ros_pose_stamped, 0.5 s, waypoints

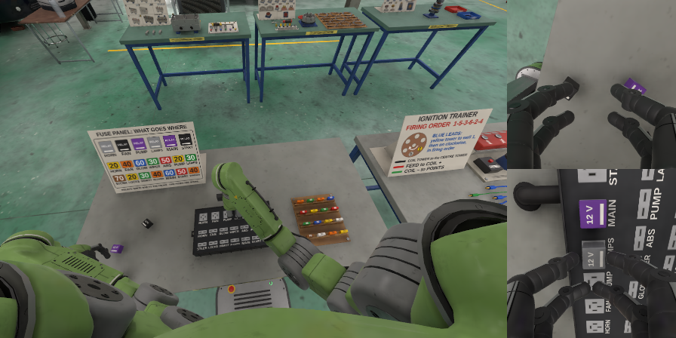R 396 33 86, 0 0 -100, -100 0 0, 29, tips 19 -21 146, 18 24 147, -18 8 143, -18 -9 143. L 237 487 104, -1 0 -100, 93 35 -1, 40, tips 18 28 146, 18 -28 146, -18 -28 146, -18 28 146. Base. Head -7 56. Camera 103 -6 799, 55 -7 -83, -12 -99 0
right_pose: {position: {x: 0.3955, y: 0.0331, z: 0.0857}, orientation: {x: -0.708, y: 0.706, z: 0.000, w: 0.001}}
right_gripper: {position: 0.0287}
right_thumb: {thumb_x: 0.0187, thumb_y: -0.0206, thumb_z: 0.1461}
right_index: {index_x: 0.0184, index_y: 0.0241, index_z: 0.1465}
right_middle: {middle_x: -0.0184, middle_y: 0.0084, middle_z: 0.1433}
right_ring: {ring_x: -0.0184, ring_y: -0.0090, ring_z: 0.1430}
left_pose: {position: {x: 0.2371, y: 0.4874, z: 0.1038}, orientation: {x: -0.568, y: -0.823, z: 0.003, w: 0.002}}
left_gripper: {position: 0.0401}
left_thumb: {thumb_x: 0.0184, thumb_y: 0.0283, thumb_z: 0.1464}
left_index: {index_x: 0.0184, index_y: -0.0278, index_z: 0.1463}
left_middle: {middle_x: -0.0184, middle_y: -0.0278, middle_z: 0.1463}
left_ring: {ring_x: -0.0184, ring_y: 0.0278, ring_z: 0.1463}
base: {forward: 0.0000, left: 0.0000, turn_left: 0.000}
head: {pan: -0.121, tilt: 0.976}

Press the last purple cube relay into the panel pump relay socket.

right_pose: {position: {x: 0.4108, y: -0.0778, z: 0.1008}, orientation: {x: -0.708, y: 0.706, z: 0.001, w: 0.000}}
right_gripper: {position: 0.0207}
right_thumb: {thumb_x: 0.0187, thumb_y: -0.0172, thumb_z: 0.1466}
right_index: {index_x: 0.0184, index_y: 0.0194, index_z: 0.1467}
right_middle: {middle_x: -0.0184, middle_y: 0.0172, middle_z: 0.1464}
right_ring: {ring_x: -0.0184, ring_y: -0.0167, ring_z: 0.1471}
left_pose: {position: {x: 0.2749, y: 0.5010, z: 0.0952}, orientation: {x: -0.135, y: -0.991, z: 0.002, w: 0.001}}
left_gripper: {position: 0.0402}
left_thumb: {thumb_x: 0.0184, thumb_y: 0.0280, thumb_z: 0.1463}
left_index: {index_x: 0.0184, index_y: -0.0285, index_z: 0.1463}
left_middle: {middle_x: -0.0184, middle_y: -0.0285, middle_z: 0.1463}
left_ring: {ring_x: -0.0184, ring_y: 0.0275, ring_z: 0.1463}
base: {forward: 0.0000, left: -0.0001, turn_left: 0.000}
